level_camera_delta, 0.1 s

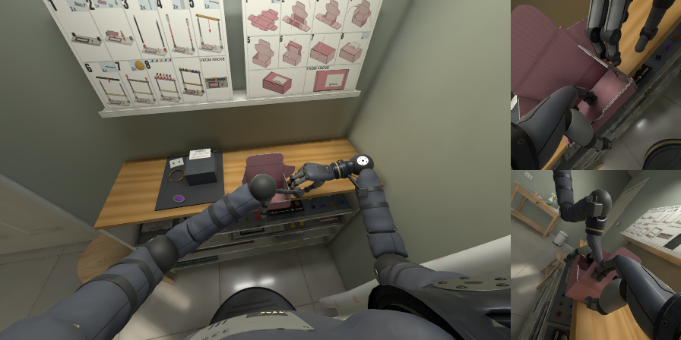R 156 521 364, -53 85 -1, -85 -53 -2, 38, tips 15 21 125, 24 73 125, 6 74 126, -10 40 66, -21 40 59. L 31 577 330, -6 99 -16, -7 -17 -98, 83, tips 15 2 124, 24 -98 125, 6 -94 125, -10 -40 66, -22 -39 60. Base. Head -9 49. Camera 1422, 0 75 66, 100 0 0

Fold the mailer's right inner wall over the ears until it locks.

R482501501500494497499t500500500i500500500m500501499r500500499l499500500 L498510496495500501497t500500500i500508501m500497500r500500500l500500500 B500500500 E501500
